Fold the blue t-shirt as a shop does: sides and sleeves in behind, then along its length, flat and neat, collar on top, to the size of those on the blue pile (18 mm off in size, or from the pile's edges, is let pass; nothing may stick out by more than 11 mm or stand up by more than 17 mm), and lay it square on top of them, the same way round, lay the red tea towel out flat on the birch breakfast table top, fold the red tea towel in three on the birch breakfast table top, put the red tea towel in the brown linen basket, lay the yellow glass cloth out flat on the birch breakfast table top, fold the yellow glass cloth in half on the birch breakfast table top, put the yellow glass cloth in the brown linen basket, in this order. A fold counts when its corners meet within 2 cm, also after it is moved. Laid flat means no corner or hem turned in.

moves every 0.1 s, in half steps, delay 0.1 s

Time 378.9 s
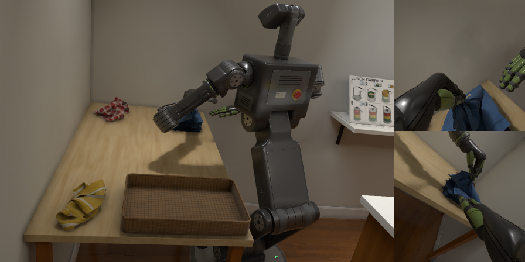C523 R567676710476597506403475504030t555604575i527644597m504653602r482645597l460623585e675613710 L518652703498579561508561421000t515454625i522449626m501449628r487453622l472451609e489635585

R480496487
R480496487
R480498487
R478498487
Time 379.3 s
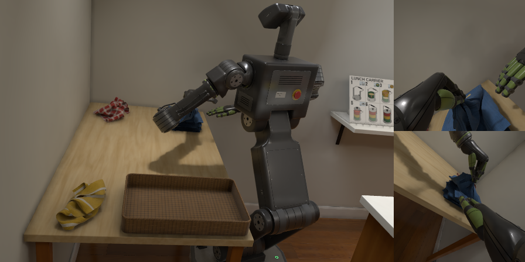C523 R563676708476597506403476504030t555604575i527644597m504653602r482645597l460623585e672616710 L518652703498579561508561421000t515454625i522449626m501449628r487453622l472451609e489635585

R478498491
R479500493
R481502493
R481506493
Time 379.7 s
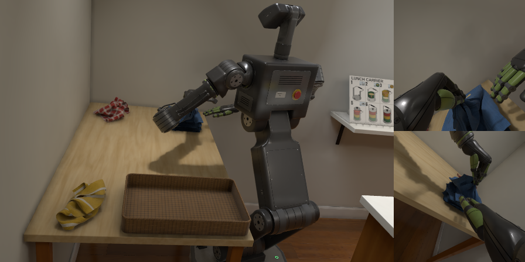C523 R558676706476597506403476504030t555604575i527644597m504653602r482645597l460623585e668618710 L518652703498579561508561421000t515454625i522449626m501449628r487453622l472451609e489635585

R483512494
R485514494
R489516496
R491518495
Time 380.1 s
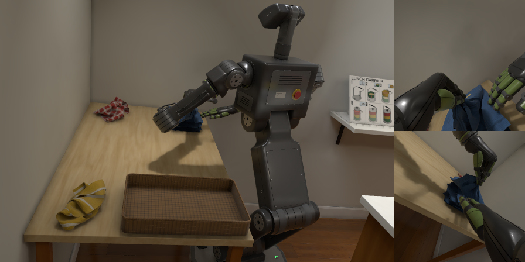C523 R555678705476597506403476504030t555604575i527644597m504653602r482645597l460623585e664621710 L518652703498579561508561421000t515454625i522449626m501449628r487453622l472451609e489635585

R487512494
R481504497
R477500497
R479500497
